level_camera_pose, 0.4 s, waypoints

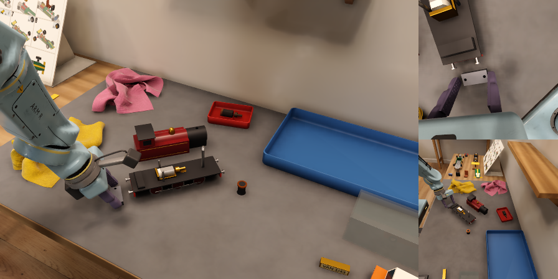R -173 544 497, 41 90 13, 30 0 -95, 51. Base. Camera 563, 1 62 79, 100 -2 0
R457636374541590513530500405051 B500500500

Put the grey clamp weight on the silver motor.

R456637375541590513530500405051
